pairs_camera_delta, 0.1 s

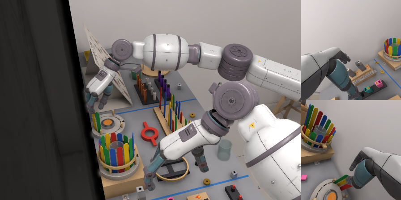R -214 31 1310, -20 78 59, -64 35 -68, 12, tips 22 36 153, 24 80 154, 9 55 86. L 67 183 822, 1 79 61, 96 -17 21, 119, tips 22 14 152, 30 -130 154, 6 -130 154. Base. Camera 975, -1 -79 -61

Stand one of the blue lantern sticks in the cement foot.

R: position x=+30 y=-13 z=-5 rotation rx=+1.0 ry=+3.3 rz=+3.0 grip=-4 thumb thumb_x=+0 thumb_y=+3 thumb_z=+0 index index_x=+0 index_y=-2 index_z=+2 middle middle_x=+0 middle_y=+0 middle_z=+3 | L: position x=+1 y=-1 z=+0 | base forward=+0 left=+0 turn_left=+0.0
